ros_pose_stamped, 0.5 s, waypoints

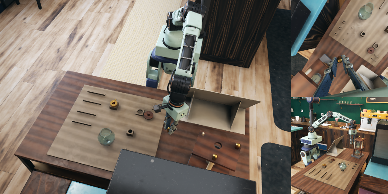R 657 86 1087, 6 -5 -100, -65 -76 -1, 20. Base. Camera 1271 115 2060, -61 -14 -78, -25 97 1
pose: {position: {x: 0.6566, y: 0.0864, z: 1.0870}, orientation: {x: 0.936, y: -0.349, z: 0.038, w: 0.010}}
gripper: {position: 0.0196}
base: {forward: 0.0000, left: 0.0000, turn_left: 0.000}

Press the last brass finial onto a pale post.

pose: {position: {x: 0.6558, y: 0.2030, z: 1.1410}, orientation: {x: 0.977, y: -0.212, z: 0.036, w: 0.004}}
gripper: {position: 0.0000}
